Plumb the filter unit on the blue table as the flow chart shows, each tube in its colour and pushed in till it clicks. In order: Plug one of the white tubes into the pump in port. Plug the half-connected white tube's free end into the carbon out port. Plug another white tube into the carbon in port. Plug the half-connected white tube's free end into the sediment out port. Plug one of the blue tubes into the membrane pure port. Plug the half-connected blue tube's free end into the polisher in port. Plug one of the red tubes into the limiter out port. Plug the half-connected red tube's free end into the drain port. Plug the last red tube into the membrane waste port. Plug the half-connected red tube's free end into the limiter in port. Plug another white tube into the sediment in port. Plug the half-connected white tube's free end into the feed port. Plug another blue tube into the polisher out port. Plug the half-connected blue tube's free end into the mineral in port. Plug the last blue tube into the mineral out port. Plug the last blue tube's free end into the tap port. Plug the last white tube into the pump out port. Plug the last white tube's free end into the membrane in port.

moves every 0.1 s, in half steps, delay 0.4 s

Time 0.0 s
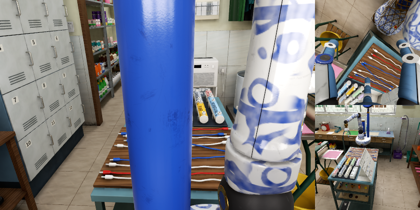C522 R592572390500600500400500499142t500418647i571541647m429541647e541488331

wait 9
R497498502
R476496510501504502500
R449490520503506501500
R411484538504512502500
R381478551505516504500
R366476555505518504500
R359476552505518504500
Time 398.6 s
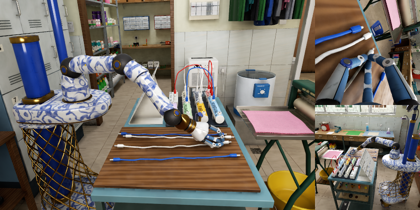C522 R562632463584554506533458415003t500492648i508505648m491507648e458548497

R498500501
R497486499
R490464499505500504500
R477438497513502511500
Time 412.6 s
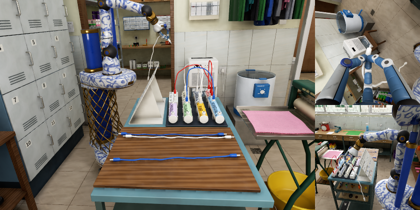C522 R514535681555575537418557506000t500492648i505503646m492507648e403473681

B501506489
B501506490
B500505491
B500505492
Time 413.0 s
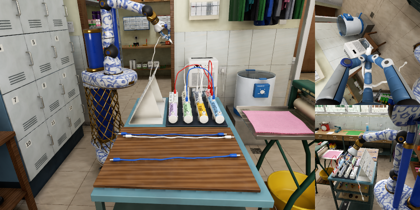C522 R516535679556575535418557509000t500492648i505503646m492507648e405473683

B500504493
B501504494
B500503495
B500502496
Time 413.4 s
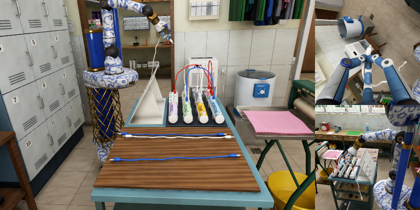C522 R517535677557575534419557511000t500492648i505503646m492507648e406473685

hold
B500501499
B500502497
B501508487
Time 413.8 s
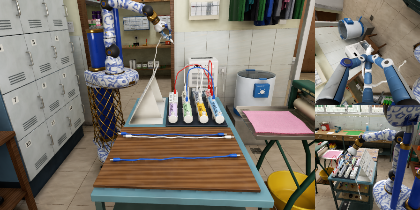C522 R518535676558575532419557513000t500492648i505503646m492507648e407473686

B502517473
B502523462
B502522463
B501514476
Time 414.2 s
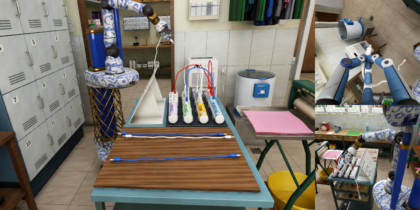C522 R518535676558575532419557513000t500492648i505503646m492507648e408473686

hold
R497498499 B500501498
B500501498
B500502497
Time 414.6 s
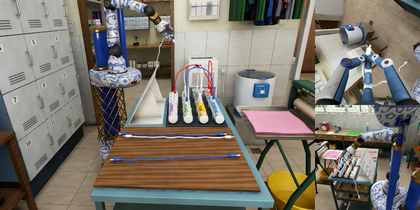C522 R522535670561575527420557521000t500492648i505503646m492507648e413473690

B500503496
B501503495
B501504493
B500504493
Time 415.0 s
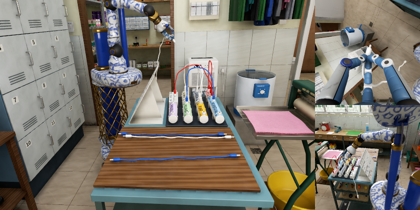C522 R522535668561575526421557522000t500492648i505503646m492507648e414473691

B500505492
B500505491
B501506489
B501507489
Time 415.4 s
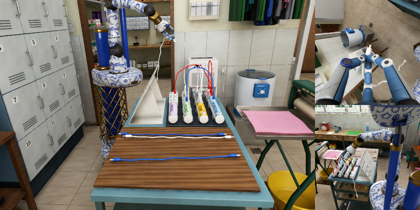C522 R523535667562575525421557523000t500492648i505503646m492507648e415473691

B501508488
B500508487
B500508486
B500508486
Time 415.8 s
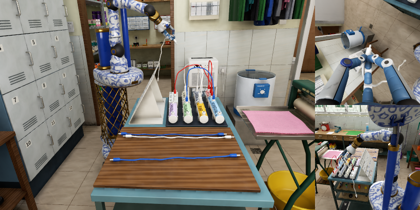C522 R524535665562575523422557525000t500492648i505503646m492507648e416473692

B501509485
B501509484
B501510484
B501510483
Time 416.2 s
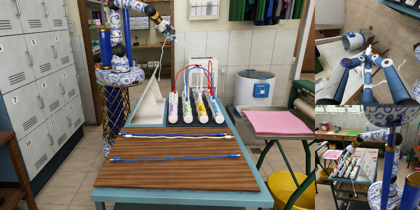C522 R525535663563575521423557528000t500492648i505503646m492507648e418473694

B501510483
B501510482
B501511482
B501511482
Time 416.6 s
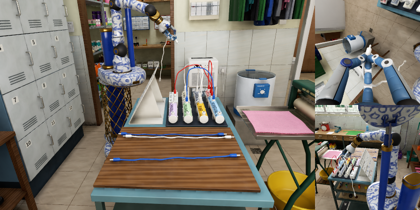C522 R526535660564575518424557532000t500492648i505503646m492507648e421473695

B501511482
B501511481
B501511481
B500511481
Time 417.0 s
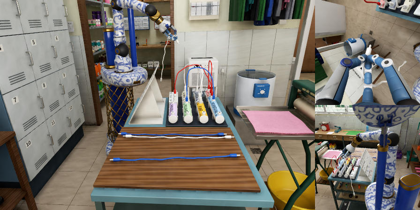C522 R527535656565575514426557536000t500492648i505503646m492507648e424473697

B500511481
B501511482
B501511482
B501511481
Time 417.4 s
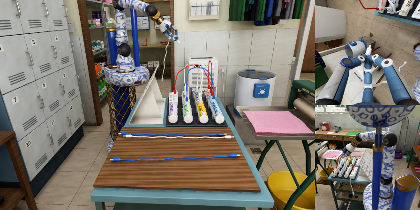C522 R528535652565575511428557539000t500492648i505503646m492507648e428473698

B501511482
B501511483
B501510483
B501510483
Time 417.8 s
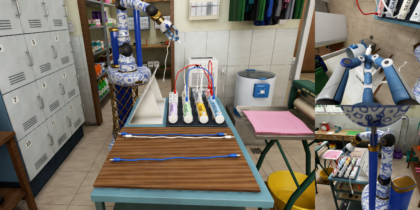C522 R529535648566575507430557544000t500492648i505503646m492507648e431473700

B501510483
B501509484
B501509485
B500509486
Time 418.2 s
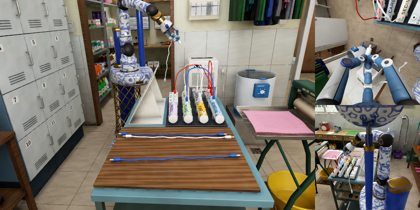C522 R530535644566575504432557547000t500492648i505503646m492507648e435473701

B500508487
B500507487
B501507488
B501507489
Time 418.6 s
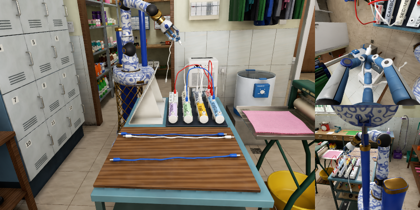C522 R530535640566575501435557550000t500492648i505503646m492507648e438473701

B501506490
B500505490
B500505491
B500505493
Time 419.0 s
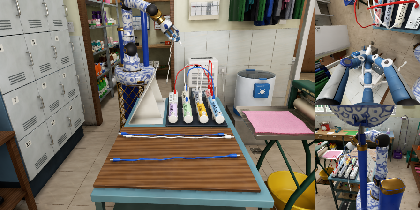C522 R530535637566575498437557553000t500492648i505503646m492507648e441473702

B500504494
B500503495
B500502496
B501502497
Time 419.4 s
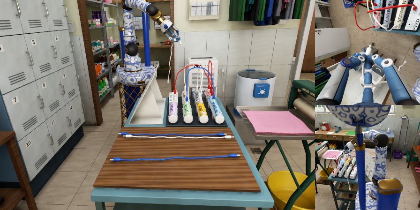C522 R530535635566575496438557554000t500492648i505503646m492507648e442473703

B501502498
B500501498
B500504492
B501513478
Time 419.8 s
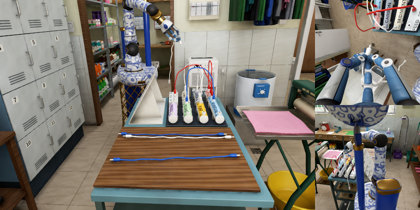C522 R530535634566575495439557555000t500492648i505503646m492507648e444473703

B502524460
B503532446
B505537437
B505538436
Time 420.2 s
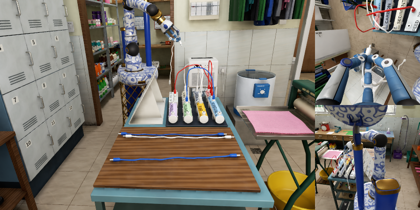C522 R530535633566575495440557556000t500492648i505503646m492507648e444473703

B504535441
B503527454
B502518470
hold
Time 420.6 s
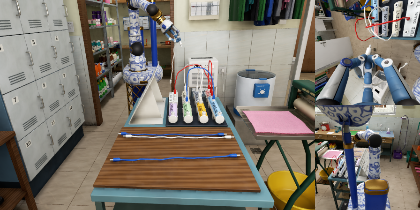C522 R530535623565575485448557564000t500492648i505503646m492507648e454473703

hold
hold
hold
hold
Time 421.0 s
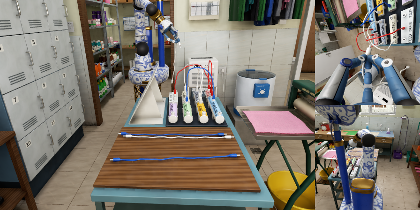C522 R527535612562575477458557571000t500492648i505503646m492507648e464473703

hold
hold
hold
hold
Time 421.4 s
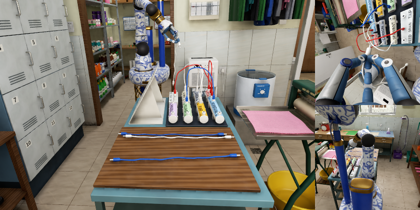C522 R527535611562575476458557571000t500492648i505503646m492507648e464473703

hold
hold
hold
hold
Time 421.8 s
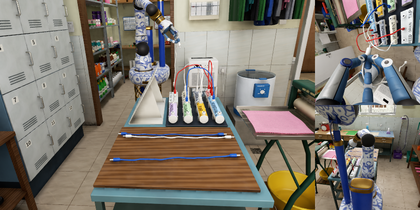C522 R527535612562575476458557571000t500492648i505503646m492507648e464473703

hold
hold
hold
hold
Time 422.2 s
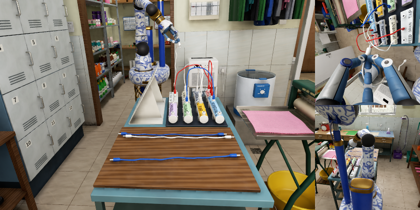C522 R527535612562575476458557571000t500492648i505503646m492507648e464473703

hold
hold
hold
hold
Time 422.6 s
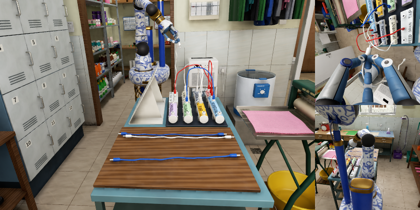C522 R527535612562575476458557571000t500492648i505503646m492507648e464473703

hold
hold
hold
hold
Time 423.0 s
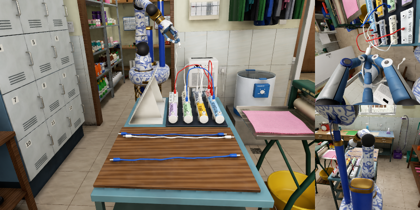C522 R527535612562575476458557571000t500492648i505503646m492507648e464473703

hold
hold
hold
hold
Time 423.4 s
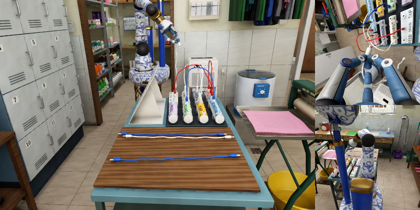C522 R527535612562575476458557571000t500492648i505503646m492507648e464473703

hold
hold
hold
hold
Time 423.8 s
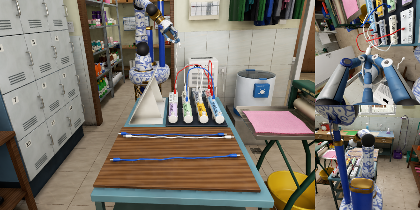C522 R527535612562575476458557571000t500492648i505503646m492507648e464473703

hold
hold
R499502498503500501500
R493514492509494504500
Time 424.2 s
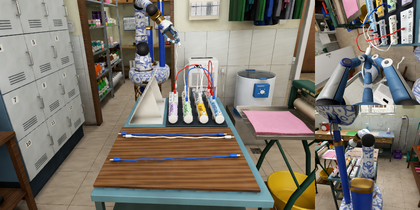C522 R527535612562575476458557571000t500492648i505503646m492507648e464473703

R488532479518488511500
R486558457529484513500
R490580436534484515500
R500592421530488512500
R512596414524494509500
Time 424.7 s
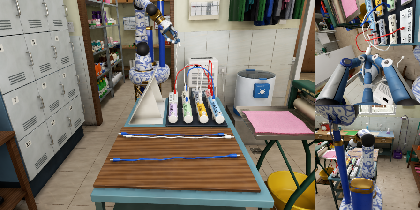C522 R527536611561576479456555571000t500492648i505503646m492507648e465473701

R524598421517500506500
R530604429517502506500
R536610439517502506500
R537612448519500505500
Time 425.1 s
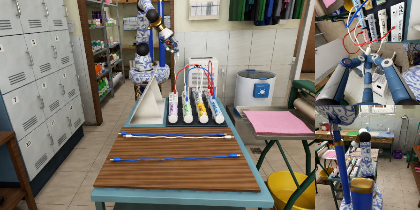C522 R525551600554584503444534576000t500492648i505503646m492507648e474478675

R537610456519502505500
R533602462515502505500
R526588473511502503500
R519572482508502502500
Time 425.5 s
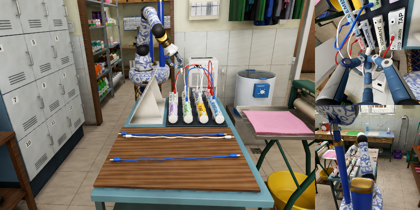C522 R530573585550585516442519579000t500492648i505503646m492507648e482494650

R514550487
R509532492
R503516498500500500500
Rt500509495i491494495m511491493
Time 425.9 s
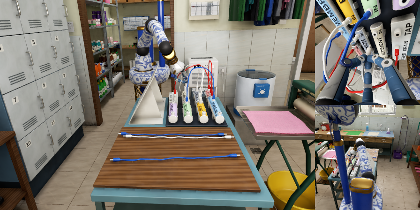C522 R537595578547584527441507581000t500492648i505503646m492507648e488514635

Rt500510495i490494494m512491492
Rt500508496i493495496m510492494
hold
hold
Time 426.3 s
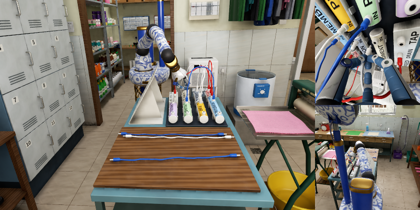C522 R539602576546584529442505581000t500492647i505503646m492507648e490521631

R489506497504500502500
R480514493505500504500
R486516496
R499510505501500502500
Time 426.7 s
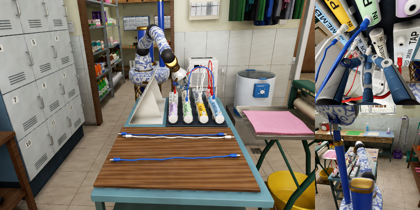C522 R539602576546584529442505581000t500492647i505503646m492507648e490521631

R506508510
R505510509
R502508503
R500506500
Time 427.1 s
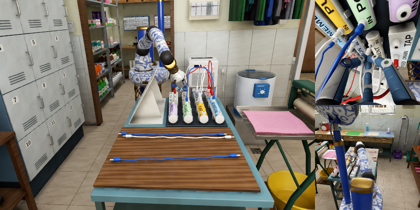C522 R536605575545584530442502581000t500492647i505503646m492507648e489523630

R499506498
R498506497
R499506498
hold
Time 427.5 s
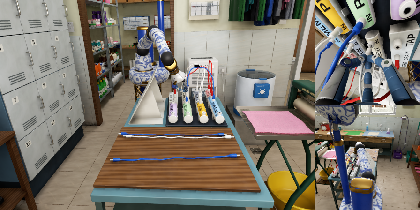C522 R537606577544584530442502581000t500492647i505503646m492507648e490523630

hold
hold
R499508498
R499514498
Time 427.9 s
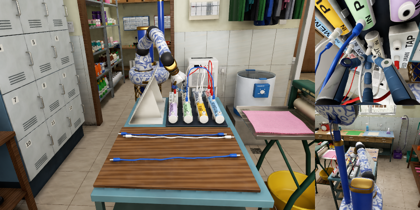C522 R537607576544584530442502581000t500492647i505503646m492507648e490523630

R499516498
R499516498
R499518498
R499520498
R500522500m510493494
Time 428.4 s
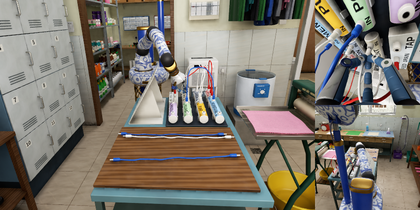C522 R536608576545584530441502581000t500492647i505503646m492507648e490524630

R501524502
R501524502
R501522502
R502500499
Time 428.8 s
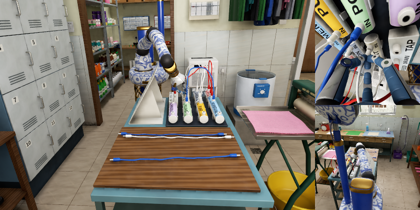C522 R536610576545584530441502581000t500492647i504503646m491505648e490525629

hold
hold
hold
hold
